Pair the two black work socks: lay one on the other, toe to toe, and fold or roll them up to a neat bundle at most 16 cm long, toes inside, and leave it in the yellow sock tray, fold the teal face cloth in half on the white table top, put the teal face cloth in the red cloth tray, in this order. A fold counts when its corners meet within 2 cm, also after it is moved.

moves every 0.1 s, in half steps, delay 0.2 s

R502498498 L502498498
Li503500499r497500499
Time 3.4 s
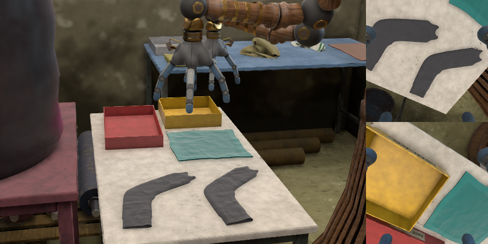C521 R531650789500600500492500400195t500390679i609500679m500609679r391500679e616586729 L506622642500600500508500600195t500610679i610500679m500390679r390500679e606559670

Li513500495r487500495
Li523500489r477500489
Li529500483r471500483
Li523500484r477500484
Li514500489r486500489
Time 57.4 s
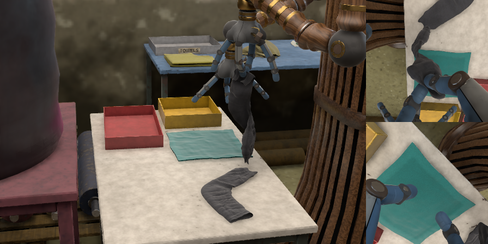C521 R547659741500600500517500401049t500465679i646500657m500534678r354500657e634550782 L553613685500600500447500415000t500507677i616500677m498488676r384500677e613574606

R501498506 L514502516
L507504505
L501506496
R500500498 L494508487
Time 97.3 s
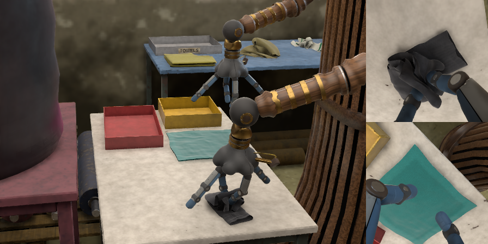C521 R547659742500600500517500401049t500465679i646500657m500534678r354500657e634550783 L534684595492599511555514418008t500513681i645500659m500486681r354500658e634570588

Lt500464475i492500507m500549460r508500507
Lt500465475i493500505r508500506
Li494500504m500548460r508500506
Li495500503r508500506
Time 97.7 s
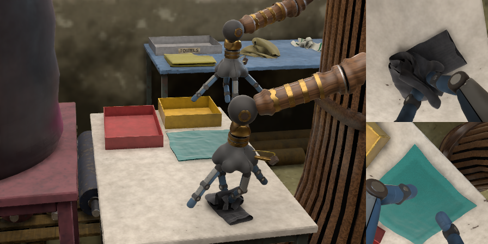C521 R547659742500600500517500401049t500465679i646500657m500534678r354500657e634550783 L534684595492599511555513417005t500511680i635500667m500487681r362500664e634570588

Li492500505r508500505
Li492500505r508500505
Li492500505r506500504
Li494500503r507500504
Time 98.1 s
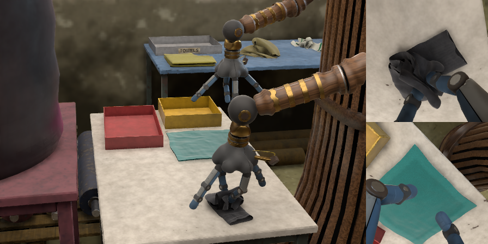C521 R547659742500600500517500401049t500465679i646500657m500534678r354500657e634550783 L534684595492599511555513417005t500511680i627500672m500487681r372500671e634570588

hold
Li497500501r503500501
Li496500501r502500501
Li496500502r503500501
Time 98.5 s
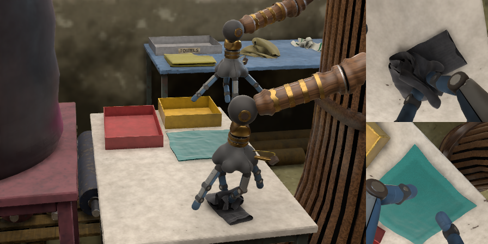C521 R547659742500600500517500401049t500465679i646500657m500534678r354500657e634550783 L534684595492599511555513417005t500511680i618500676m500487681r379500675e634570588

Li496500502r504500502
L502498498r503500501
L505498493504500501500r503500501
L511500483506500503500
L519500473507500507500r502500501e524490477
L526498466511500508500
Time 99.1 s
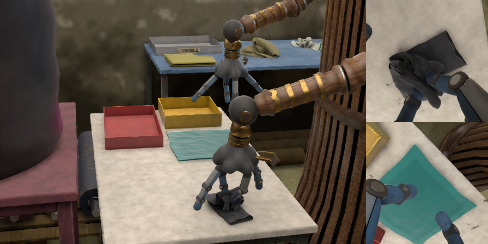C521 R547659742500600500517500401049t500465679i646500657m500534678r354500657e634550783 L535684594492599513555515418005t500511680i616500677m500487681r384500677e635570587

L526500462513500508500
L526504462513500510500
L526510462513500508500
L523514467511500508500
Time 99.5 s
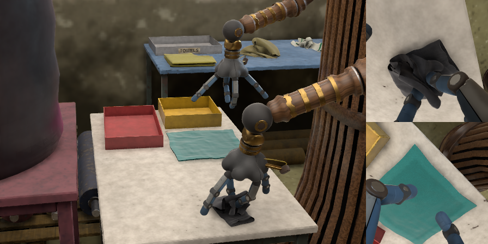C521 R547659742500600500517500401049t500465679i646500657m500534678r354500657e634550783 L541685585485596522553527420005t500511680i616500677m500486681r384500677e641567582

L516516474509500506500t500466475
L513516484506500503500m500549459
L505518495
L500518502t500467476i501500499m500547461r499500499
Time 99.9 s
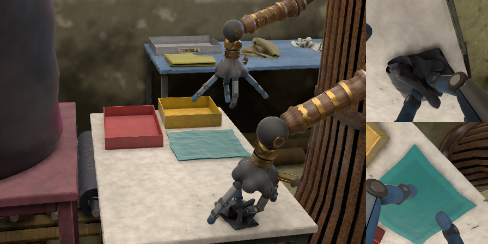C521 R547659742500600500517500401049t500465679i646500657m500534678r354500657e634550783 L544688580482594528552533421005t500510680i616500677m500486681r384500677e642566580

L499514504496500499500t500478484i510500495m500535474r490500495
L500506502494500497500t500493494i517500491m500515490r483500491
L500502500493500495500t500507499i522500487m500497497r477500487
L500502498491500494500t500502499i518500488m500501498r482500488
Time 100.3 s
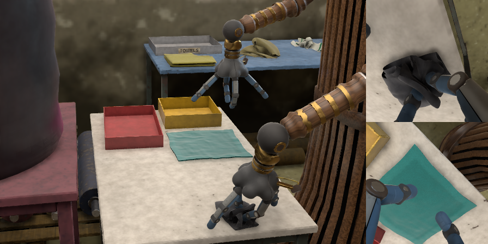C521 R547659742500600500517500401049t500465679i646500657m500534678r354500657e634550783 L544691580483595526552531421007t500512679i628500671m500486681r373500671e641567581

L502500498491500494500t500506499i512500490m500495498r486500489
L505500497493500495500i508500493m500497499r491500492
L505500495493500495500t500510499m500491498
L505500495493500495500t500504500i503500497m500494499
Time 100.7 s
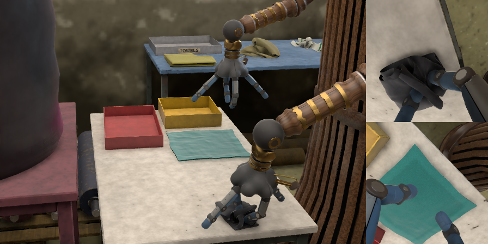C521 R547659742500600500517500401049t500465679i646500657m500534678r354500657e634550783 L544691580486597520553524419016t500518678i640500662m500482678r357500660e640567582

L505498495493500495500t500507501i505500496m500490500r499500499
L505498495493500495500m500494502
L505500497492500497500t500509500i503500497m500491501
L505498497492500497500t500505500i504500496m500496501
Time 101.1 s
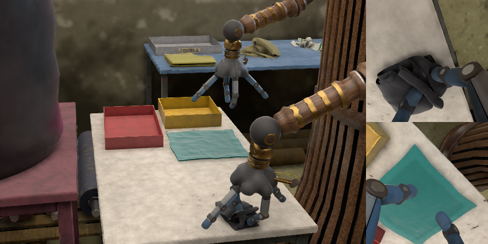C521 R547659742500600500517500401049t500465679i646500657m500534678r354500657e634550783 L545691578491599514554517418034t500527679i643500660m500473678r354500657e639567582

L505492495493500495500t500508500i504500496m500492500
L505484495t500503500i505500496m500497500
L505476495498500498500t500506500m500493500
L505468493498500498500t500503500i504500496m500497500
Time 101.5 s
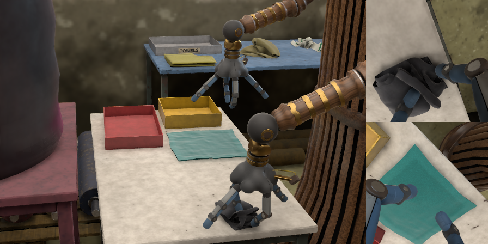C521 R547659742500600500517500401049t500465679i646500657m500534678r354500657e634550783 L546689577493599510555513417048t500534679i643500661m500466678r354500657e640567582

L506458491496500497500t500504500i501500499m500495500
L510450489492500497500
L512442486489498494500e521488481
L515440480489496492500
